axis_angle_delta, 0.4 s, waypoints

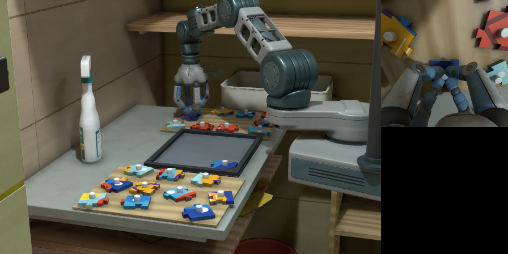R 654 -145 37, 0 -1 -100, 59 80 -1, 9, tips 0 -14 157, 14 0 157, 0 14 157, -14 0 157. Base. Camera -466 1528 614, 53 -79 -30, -83 -55 -2

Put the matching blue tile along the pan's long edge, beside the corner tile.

position: -0.1 0.1 1.2; gripper: 0.0; thumb: 0.0 0.8 -0.4; index: -1.2 0.0 -0.6; middle: 0.0 -1.2 -0.6; ring: 1.1 0.0 -0.6
base: 0.0 0.0 0.0
